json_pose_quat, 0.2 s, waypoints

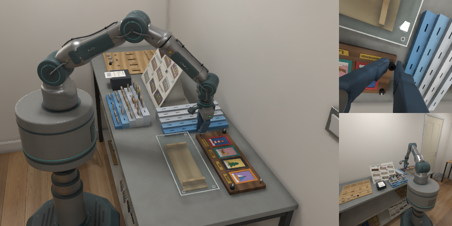R 657 -131 64, -3 20 -98, -13 97 20, 17. Base. Camera 298 -1470 974, 13 84 -52, 99 -14 3
{"arm": {"position": [0.657, -0.131, 0.064], "rotation": [0.008, 0.067, -0.993, -0.100], "gripper": 0.017}, "base": [0.000, 0.000, 0.000]}

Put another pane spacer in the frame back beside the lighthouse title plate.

{"arm": {"position": [0.657, -0.129, 0.064], "gripper": 0.013}}
